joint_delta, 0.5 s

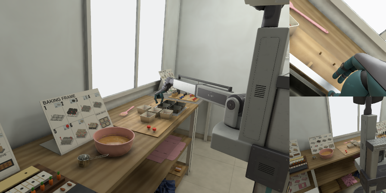R joints 23 89 281 21 -64 -42, 838 -256 54, -8 -2 -100, 96 25 -9, 26, tips 15 27 122, 24 68 123, 6 67 123, -9 32 78, -19 32 70. Torso joints 596. Base. Camera -259 1168 570, 65 -72 -25, -74 -68 4

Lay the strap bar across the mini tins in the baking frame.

R499489502500506494499t500500500i500500500m500500500r500500499l500500501 B500500500
